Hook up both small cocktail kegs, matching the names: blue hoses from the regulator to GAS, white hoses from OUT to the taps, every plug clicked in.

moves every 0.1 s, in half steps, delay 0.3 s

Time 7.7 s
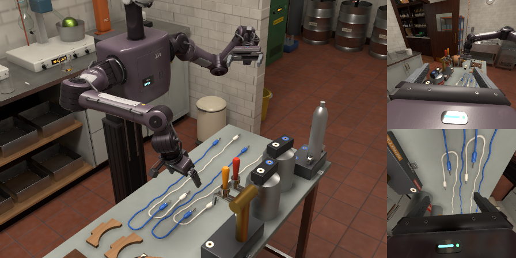C532 R489715519525591531423500563110e403637529 L546650616476507403404509525110e526695726

R495496503
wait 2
R498502501500500500460 L499500503502500499460
R494512499501502497460 L506504501508498502460
R491524496500502496460 L513512499515494502460
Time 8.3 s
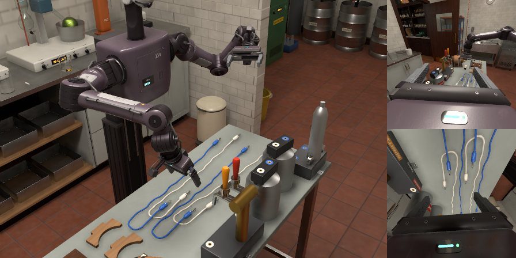C532 R489715519526591531423500563110e403637529 L546650616476507403404509525110e526695726

R489548493497502492500 L525538498523490502500
R490568492495500492460 L540564496528486503460
R492580491493500493460 L554586496531480504460
R497584492492500491461 L563604498535472504460
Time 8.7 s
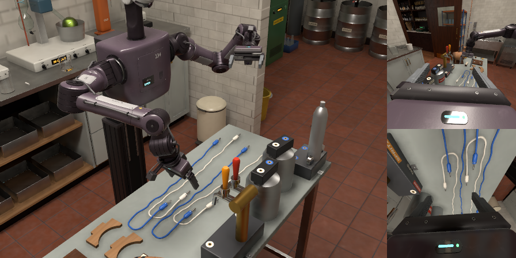C532 R488719519528591531423502564093e401638529 L548652615478515404403507523100e528692727

R501574497492498491500 L563606503537466505468e508482502
R503560501493498493500 L558596506537462505500e511488495
R502542503 L549582507534460505500
R500528504498500497500 L544570510532458506500
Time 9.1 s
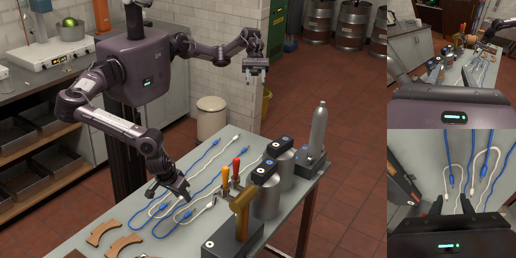C532 R487738517534590526423510564036e398646528 L561673614494539408400499506042e530685731

R502512503 L538558511530456507500
R499504503 L531546511529456508500e531476466
L525536513527456509500e536466463
L520526516524458508500e535468459
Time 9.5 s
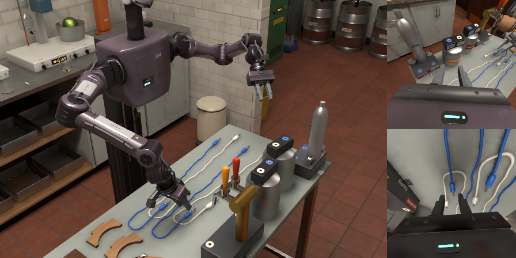C532 R487746517536590524423514563033e399650528 L572691615518561423403497474032e532682729

R498498501e509494499 L511518514519466507500e529474460
L506510510513474506500e522478464
L504506510509480506500e517476475
L503504508506486506500e514474484
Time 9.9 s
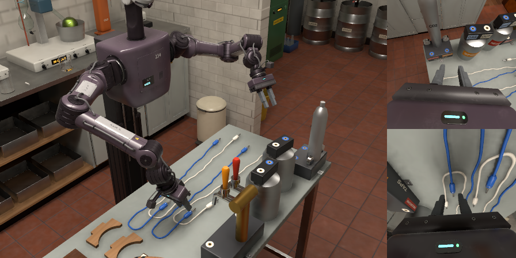C532 R488747517536590524423514563033e399651528 L578699618535576446417499445032e539676722

L502502506505490504500e510480486
L500500504504494502500
L498500504e504492495
hold
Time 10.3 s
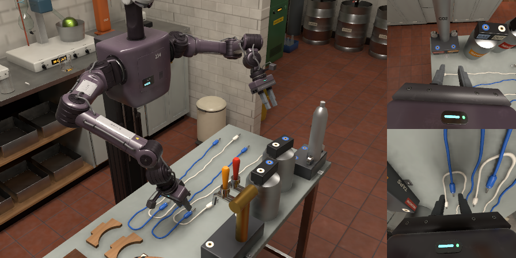C532 R488747517536590524423514563033e399650528 L579700619539581456425500433032e543670718

hold
L498498501
hold
hold
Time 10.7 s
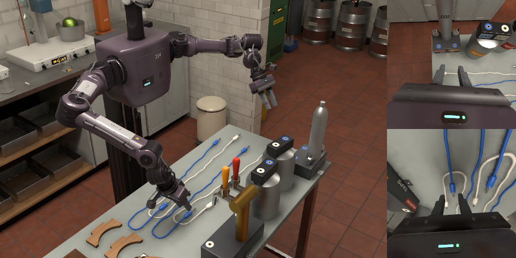C532 R488747517536590524423514563033e399650528 L579701619539582458427500432032e543668717

hold
L497498502
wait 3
R499510503
R500520504500498500500
R504528507 L498498501
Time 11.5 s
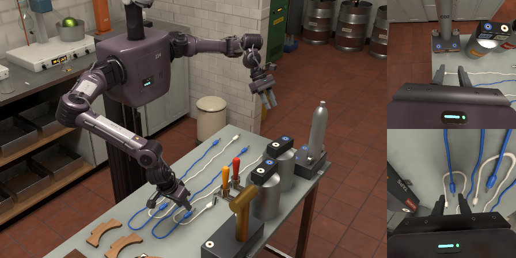C532 R488747517536590524423514563033e399650528 L579701619539582458426500432032e543668717

R506532506499498498500
R503532505
R502524506497500499468
R500514504
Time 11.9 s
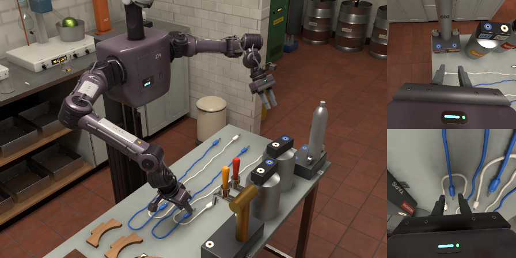C532 R489752518536590525423514562033e401651527 L579701619539582458426500432032e544668717

R499506503500500500500
hold
hold
hold
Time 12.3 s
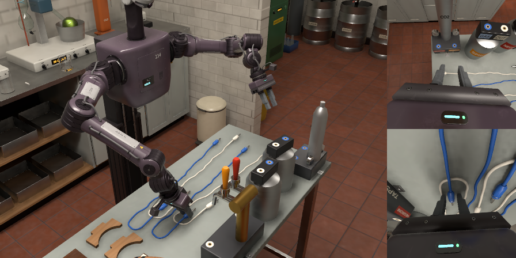C532 R489757518536590524423515561020e403654527 L579701619539582458426500432032e544668717

R498498501
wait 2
R498480501491494501500
R500460500485490502500
R506444501477486505500
R513434501470482505500e514456503
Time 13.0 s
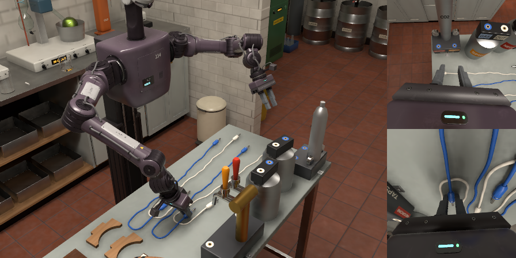C532 R489757518536590523422515561016e403654527 L579701619539582458426500432032e544668717

R525424503463478505500
R535418504457476503500
R545416507456474502500
R552418512456476502500
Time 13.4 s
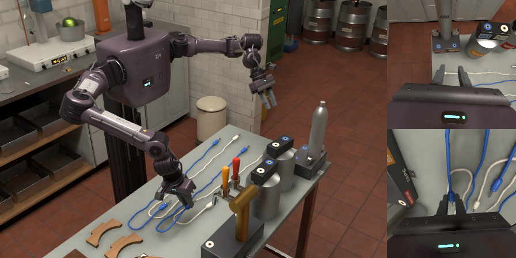C532 R492744518532594509415524547016e403647528 L579701619539582458426500432032e544668717

R561420514454476503500
R569420515453476501500e575446526
R577422520452478500500e582448533
R582424524452478500500e588454541
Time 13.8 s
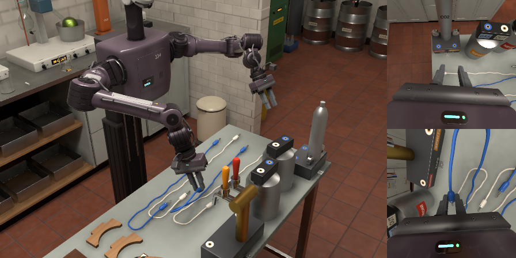C532 R503725519530594482408533519016e410637530 L579700619539582458426500432032e544668717

R587428525455478500500e594460551
R591430528453478501500
R594436528453478504500
R595442530453478504500
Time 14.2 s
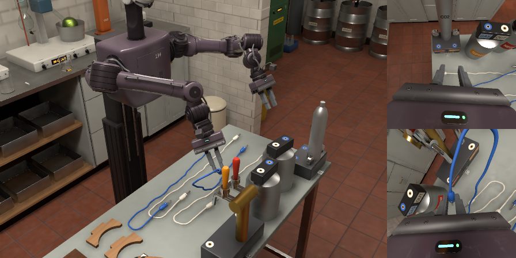C532 R521708524535583456407534490016e427625536 L579701619539582458426500432032e543668717

R593452531456480505500
R588460527457480506500
R575472521462482507500
R559486515471486507500
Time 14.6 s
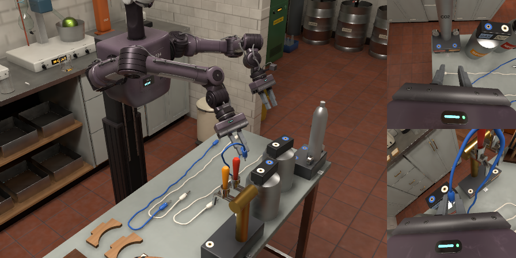C532 R543695530542565436409522464016e447619551 L580701620539582458426500432032e543668717

R542500506477490505500e538536530
R528508499483492504500e528542511
R514510496490496504500e514534500
R504506495e508524497
